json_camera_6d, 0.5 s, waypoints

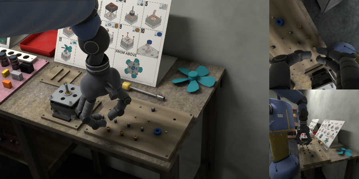R -81 87 1083, 7 79 61, -88 33 -33, 12, tips 0 -18 158, 15 15 160, -15 17 161. Camera 766, -7 -78 -62
{"arm": {"position": [-0.081, 0.087, 1.083], "rotation": [0.467, 0.518, -0.717, -0.882, 0.333, -0.333], "gripper": 0.012, "thumb": [0.000, -0.018, 0.158], "index": [0.015, 0.015, 0.160], "middle": [-0.015, 0.017, 0.161]}}

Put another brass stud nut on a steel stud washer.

{"arm": {"position": [-0.079, 0.105, 1.098], "rotation": [0.495, 0.509, -0.705, -0.867, 0.350, -0.356], "gripper": 0.012, "thumb": [0.000, -0.019, 0.158], "index": [0.015, 0.015, 0.159], "middle": [-0.015, 0.017, 0.160]}}
